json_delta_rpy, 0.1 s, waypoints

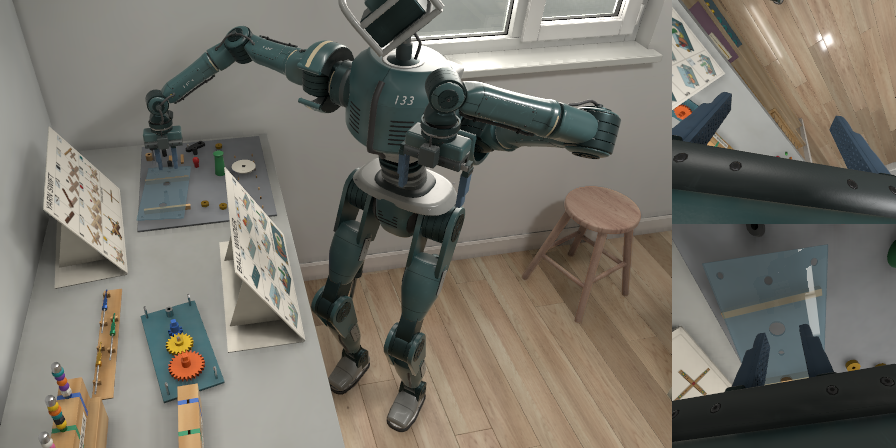R 229 -684 865, 5 5 -100, -73 69 0, 35. L 358 260 1247, 0 0 -100, -4 100 0, 110. Base. Camera 1254 650 1932, -64 -44 -63, -57 82 2

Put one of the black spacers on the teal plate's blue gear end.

{"right": {"position": {"x": -50.6, "y": -55.5, "z": -8.2}, "rotation": {"roll": -2.3, "pitch": 2.0, "yaw": -3.8}}, "left": {"position": {"x": 1.0, "y": -0.9, "z": 0.4}}, "base": {"forward": 0.3, "left": 0.4, "turn_left": 0.0}}
